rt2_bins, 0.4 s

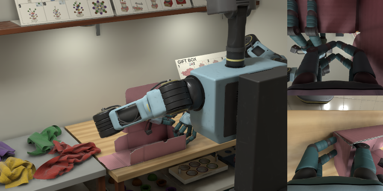R 414 -44 25, 2 37 -93, 2 93 37, 4, tips 19 -3 126, 19 17 130, -19 18 130, -19 -1 124. L 476 -39 121, -3 -95 -31, 100 -3 0, 0, tips 18 9 129, 19 -4 128, -19 -5 127, -19 8 127. Base. Camera -972 952 827, 82 -47 -32, -51 -86 -3

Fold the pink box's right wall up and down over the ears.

0 128 128 128 128 128 128 255 128 128 128 128 128 128 128 128 128 128 128 128 128 128 128 128 128 128 249 128 138 133 128 114 135 128 116 135 128 140 135 128 128 128
